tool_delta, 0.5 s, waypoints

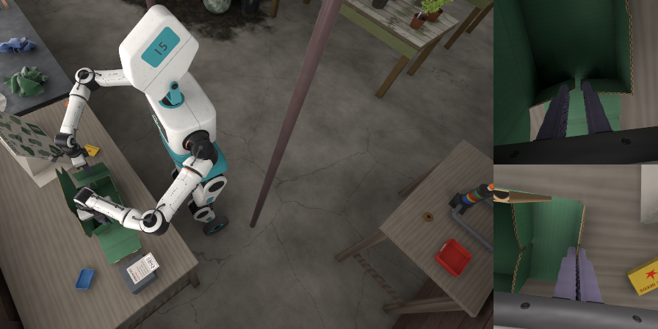R -690 1272 682, 0 100 -1, -54 0 84, 2. L -523 1252 415, -2 100 0, 85 1 53, 22. Base. Camera 1329, 8 85 51, 100 -10 0

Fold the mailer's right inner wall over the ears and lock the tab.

R501494475499503500498 L495502518498499500503 B500500500
